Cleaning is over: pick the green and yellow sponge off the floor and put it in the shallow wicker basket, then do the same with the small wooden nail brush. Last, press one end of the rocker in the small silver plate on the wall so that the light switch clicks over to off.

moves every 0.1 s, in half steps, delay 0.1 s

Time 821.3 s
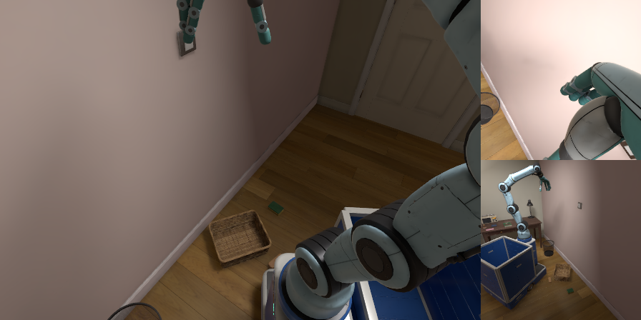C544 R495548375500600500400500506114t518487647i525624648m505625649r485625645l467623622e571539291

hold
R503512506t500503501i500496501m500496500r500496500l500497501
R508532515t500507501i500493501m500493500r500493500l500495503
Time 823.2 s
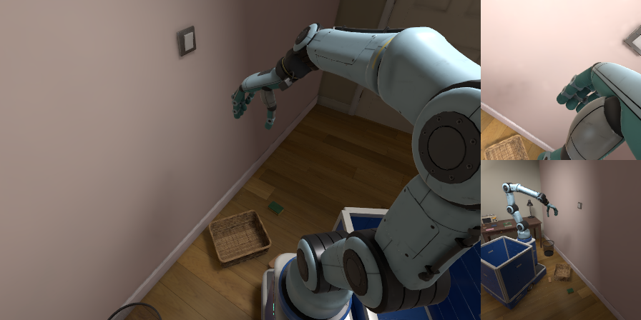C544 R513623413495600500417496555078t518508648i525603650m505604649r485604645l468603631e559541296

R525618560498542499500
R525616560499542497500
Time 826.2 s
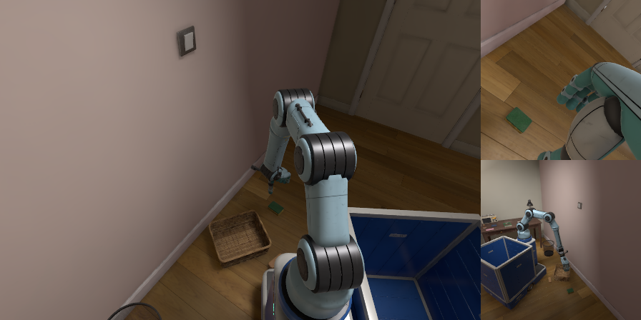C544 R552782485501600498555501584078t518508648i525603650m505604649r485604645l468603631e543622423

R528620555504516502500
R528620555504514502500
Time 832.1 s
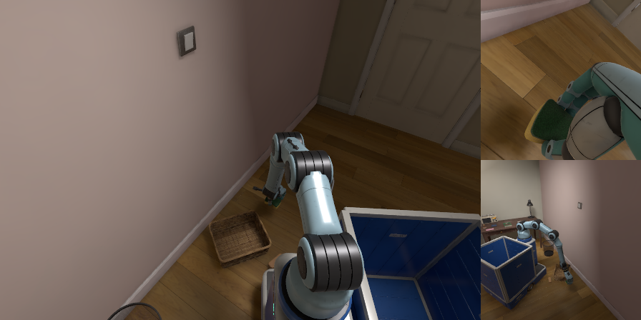C544 R551825497500600501535499594038t518523649i525580650m505579649r485575645l467575630e547664436

R441418431499452502500
R434426423499452502500
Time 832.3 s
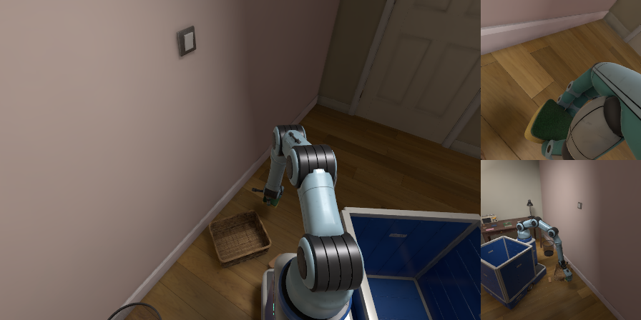C544 R546818492501600501521499598038t518523649i525580650m505579649r485575645l467575630e546655434

R424438411499454502500
R418452406497454501500i500497499
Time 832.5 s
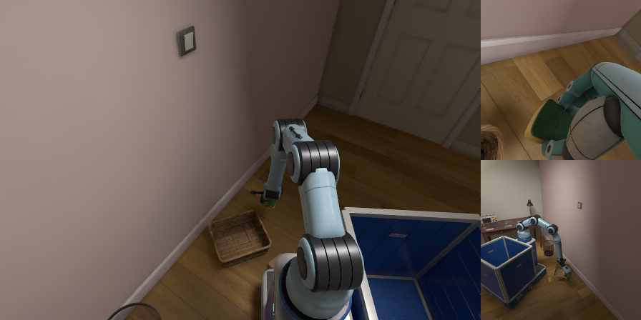C544 R540812484500600501507499600038t518523649i525580650m505579649r485575645l467575630e544648432

R415472402497452501500
R417494403499452502500
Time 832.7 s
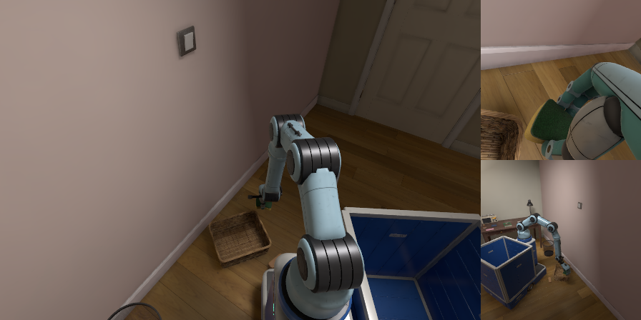C544 R533809476501600500493500600038t518523649i525580650m505579649r485575645l467575630e541644430

R418520406499452502500
R423542410499454502500
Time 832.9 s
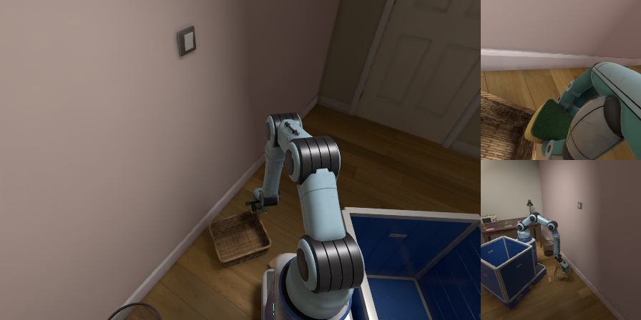C544 R526809468501600501479500598038t518523649i525580650m505579649r485575645l467575630e538644428

R430566419499456502500
R438582428499458502500
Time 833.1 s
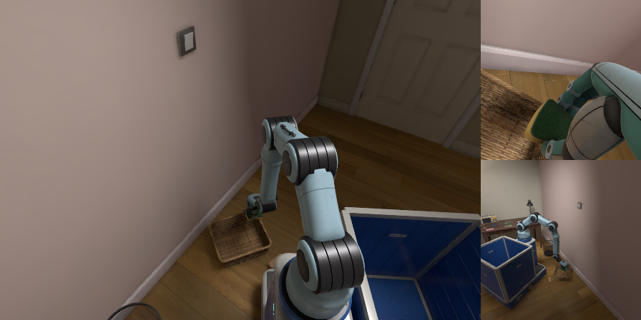C544 R519814460501600500466500594038t518523649i525580650m505579649r485575645l467575630e534648427

R455580447499468502500
R472566467499480502500
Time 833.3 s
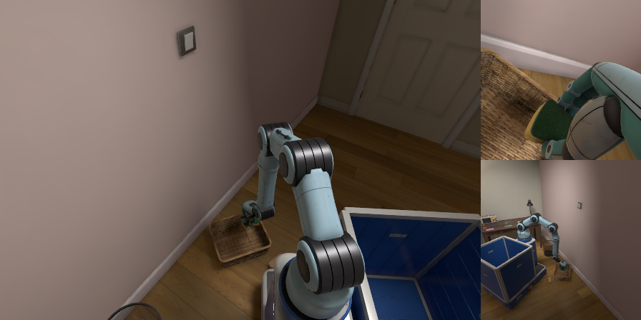C544 R514822455501600500455500589038t518523649i525580650m505579649r485575645l467575630e532656427

R488542485
hold
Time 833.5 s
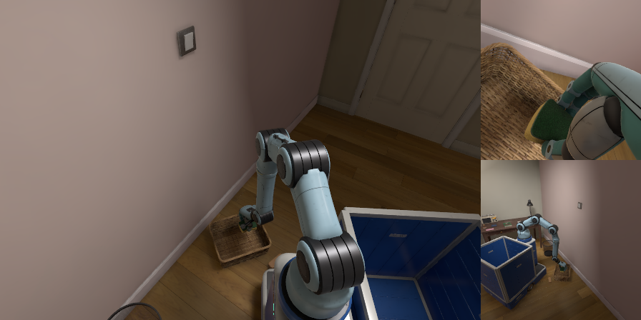C544 R513826453500600500452500588038t518523649i525580650m505579649r485575645l467575630e532660427

hold
hold
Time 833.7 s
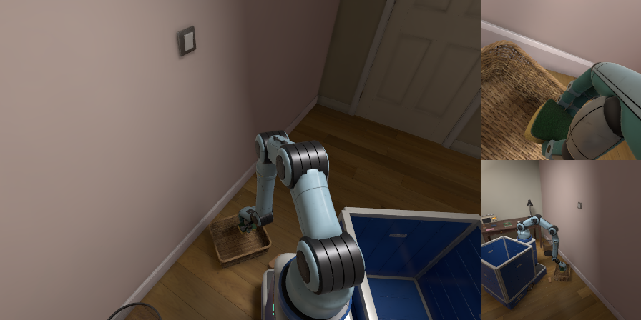C544 R513827453500600500452500588038t518523649i525580650m505579649r485575645l467575630e532661427

hold
R500520500
R501542503
